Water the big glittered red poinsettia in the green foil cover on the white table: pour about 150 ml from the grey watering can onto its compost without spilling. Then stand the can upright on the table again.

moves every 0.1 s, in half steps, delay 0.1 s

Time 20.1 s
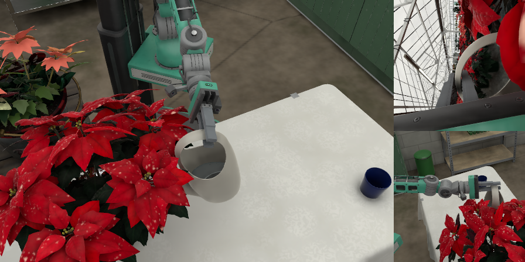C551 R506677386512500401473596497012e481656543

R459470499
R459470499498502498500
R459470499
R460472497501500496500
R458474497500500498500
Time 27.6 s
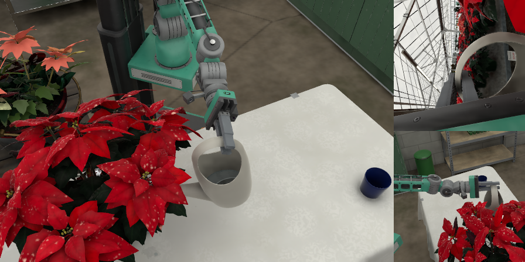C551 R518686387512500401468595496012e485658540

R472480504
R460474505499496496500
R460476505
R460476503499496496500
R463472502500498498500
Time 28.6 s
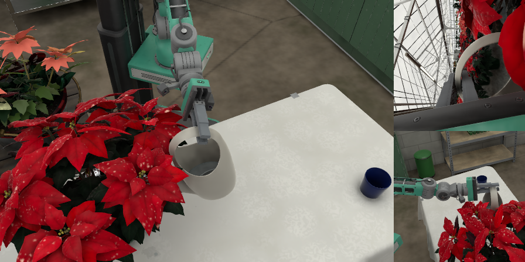C551 R503676388516500401474596496012e479655545

R460472497501500496500
R458470497501502496500
R458470497499502496500
R460472495499500496500
R460472495499500496500
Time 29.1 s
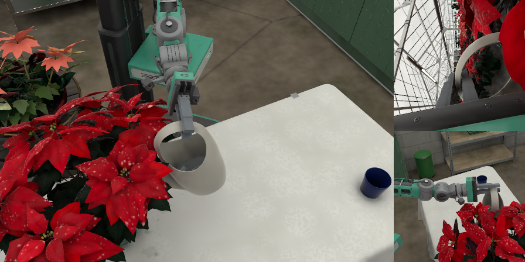C551 R493670387515500401477597497012e476654546

R460474495499500496500
R460476497499502496500
R458476497499502494500
R460478497501500494500
R462480497501500494500
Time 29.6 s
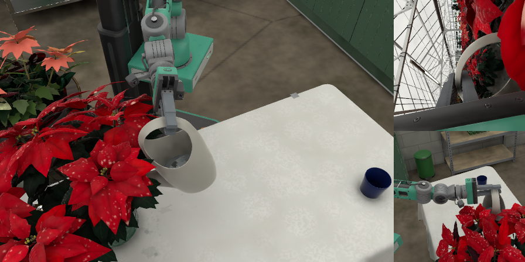C551 R484665386515500401481598497012e474654546

R466482496501500494500
R470474495501500486500
R470468495503502478500
R470464495502502474500
R470468495503502476500
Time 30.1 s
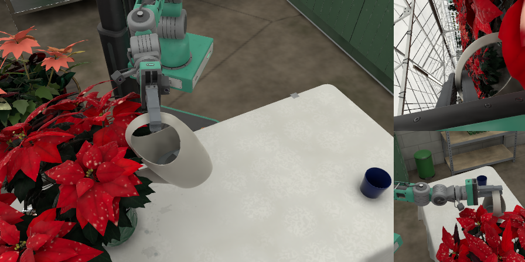C551 R476659385516500401492600499012e471654544

R478476497502500482500
R490486500
R498496502
R500498502
R509508504499500506500
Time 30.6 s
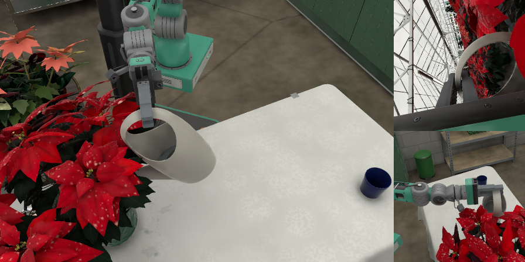C551 R473656384515500401500600500012e470654543

R523520507496500516500
R531532507497500524500
R533534508497500524500
R536526506498498516500
R539520507500500508500
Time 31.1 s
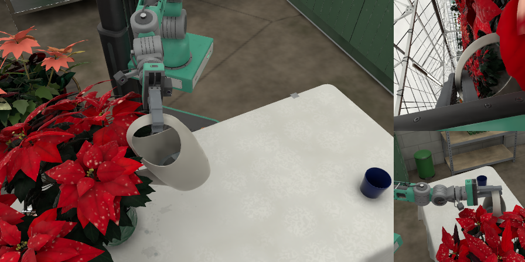C551 R479662385515499401483599497012e472654545

R543516508502500502500
R545518508500500502500
R546520506499498504500
R542522505501498504500
R536518504
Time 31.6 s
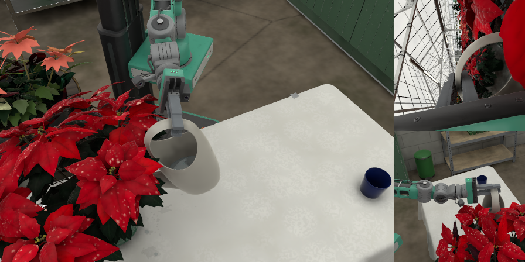C551 R489668386515499401479598496012e475654546

R534516506502500502500
R532518505499500504500
R532518505
R530518505500500502500
R530518505502500502500
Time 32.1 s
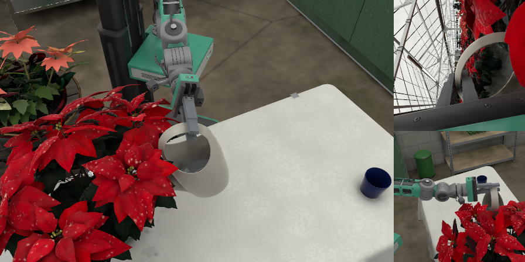C551 R498673387515499401476597496012e477654545

R530518505501500504500
R530518505
R530518505500500502500
R530520505499500504500
R532520505
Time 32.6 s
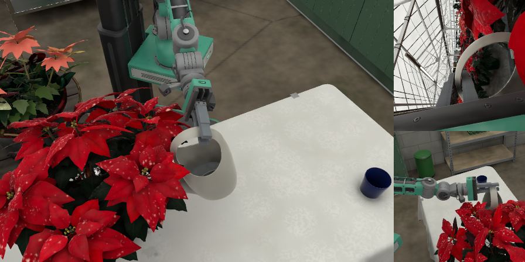C551 R505678388515500401473596496012e479655545

R532522505502498502500
R532520505500498502500
R528520504499500504500
R528520504
R525516506502500502500
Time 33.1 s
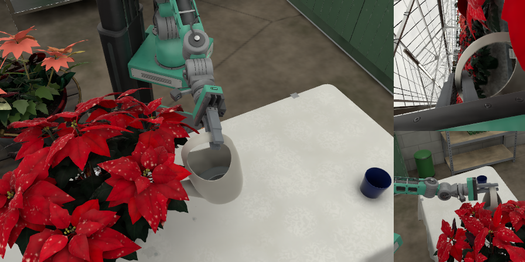C551 R512684389515500401469595495012e481656543

R518510504
hold
hold
hold
hold
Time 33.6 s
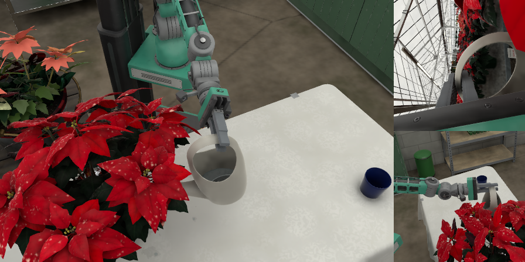C551 R515686389515500401468595495012e483657542

hold
hold
hold
hold
hold
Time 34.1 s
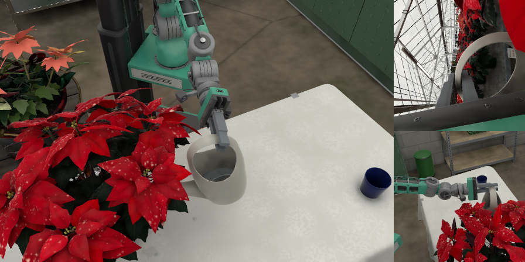C551 R515686389515500401468595495012e483657542

R518500504500500502500
R537506508499500504500
R557512511499498504500
R563514512500498502500
R565512513500498502500
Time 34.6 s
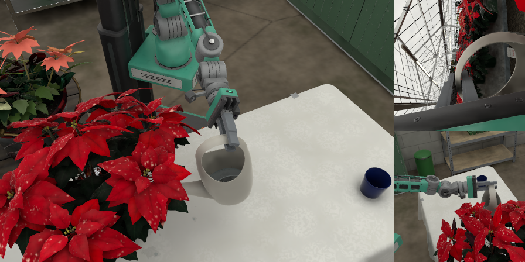C551 R523688390516500401466594495012e485658542

R567512513499498504500
R569512512499498506500
R572512510
R581516512499500504500
R590518512499500504500
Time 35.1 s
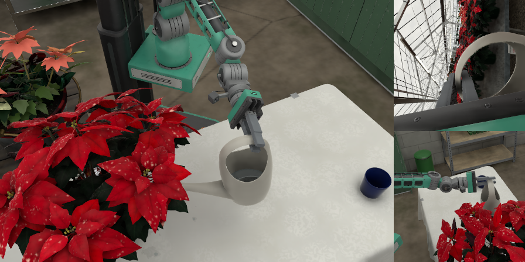C551 R539692393517500401462592493012e491660539

R593520513501500506500
R593522513501500506500
R590526512498500508500
R584532509498498508500
R575546503498498510500
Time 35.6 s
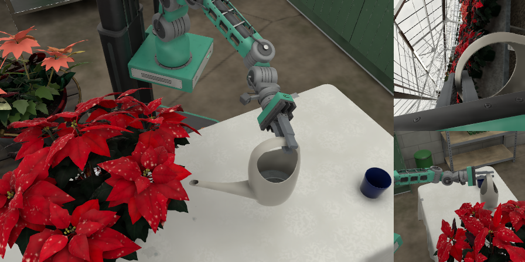C551 R562698395516500401457590493012e503667535

R562552500500498510500
R544560498500500510500
R530556494500500510500
R517548496498500508500
R511540496
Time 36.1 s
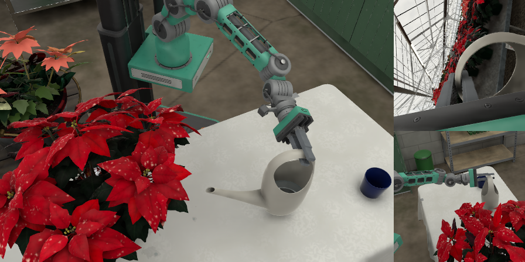C551 R574712394517500401450586491012e514677530

R506534499501500504500
R504530501
R502528500
R500524500
R500516502499500504500
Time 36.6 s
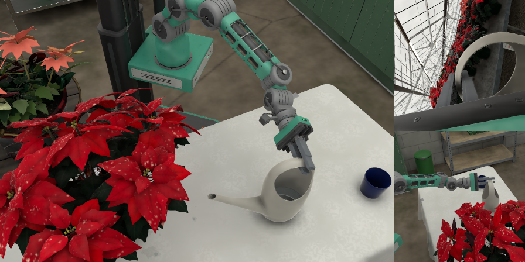C551 R576720394517500401449586491012e517682528

hold
hold
hold
R500502500500500502534
hold
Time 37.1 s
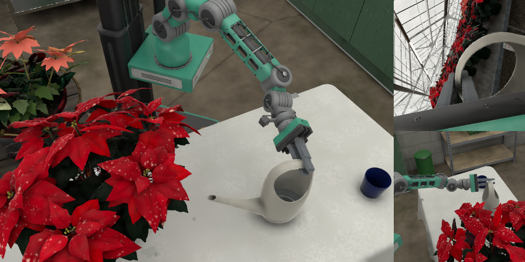C551 R576722394517500401448585491012e517683527

hold
hold
hold
hold
hold
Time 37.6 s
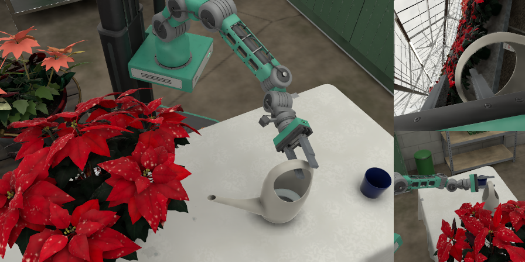C551 R576722394517499401448585491046e517683527

hold
R499500504
R496500528
R490500555
R485498583
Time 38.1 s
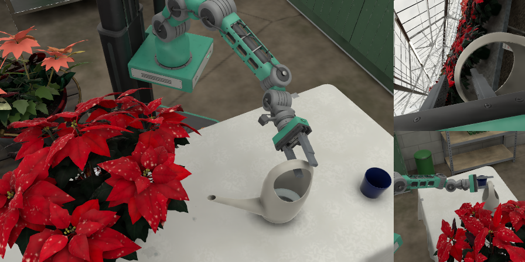C551 R575722397517500401448585491046e517683528

R483498593
R485500583
R488500563
R492502533
hold
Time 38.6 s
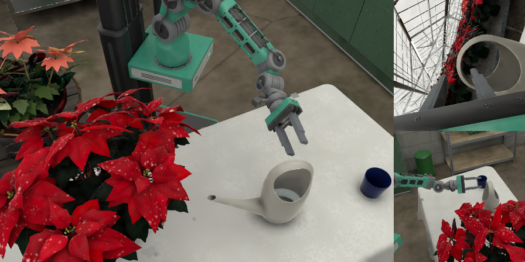C551 R572722416518500402448585490046e514674539

hold
hold
hold
hold
hold
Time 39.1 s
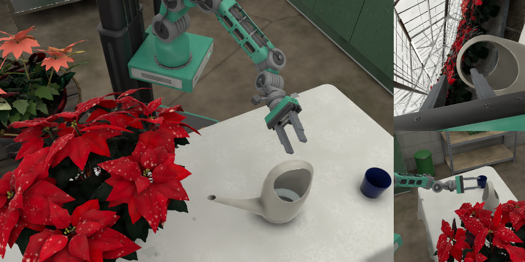C551 R572722416517500401448585491046e514674540

R500500498
hold
hold
hold
hold
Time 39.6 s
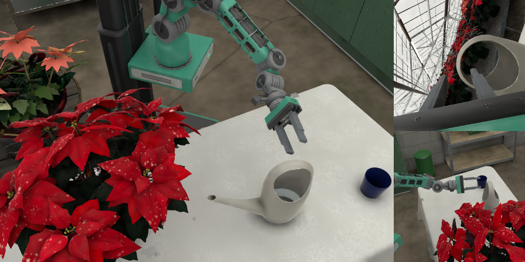C551 R572722416517500401448585491046e514674539

hold
hold
hold
hold
hold
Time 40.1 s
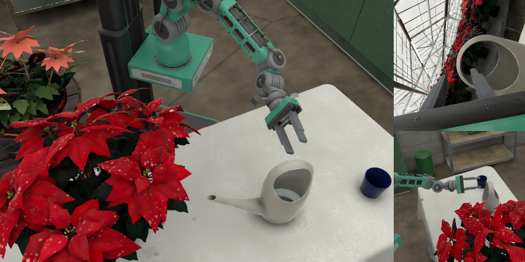C551 R572722416517500401448585491046e514674540

hold
hold
hold
hold
hold
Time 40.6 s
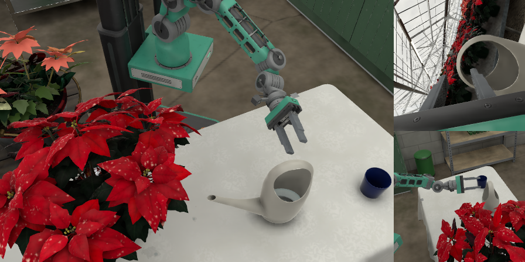C551 R572722416517500401448585491046e514674540

hold
hold
hold
hold
hold
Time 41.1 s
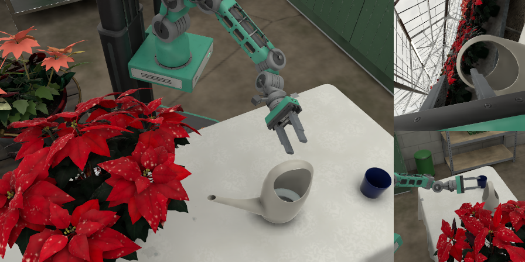C551 R572722416517500401448585491046e514674540

done
